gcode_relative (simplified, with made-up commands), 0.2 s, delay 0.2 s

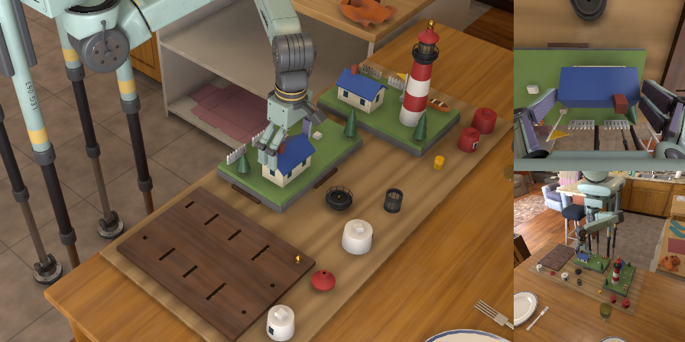R 672 126 98, -1 0 -100, 0 -100 0, 118. Base. Camera 1314 -698 996, -49 55 -68, 75 66 0

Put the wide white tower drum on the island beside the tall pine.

G91 G1 X14.7 Y-2.8 Z15.5 A0.1 B-0.1 C-0.5 S113.1
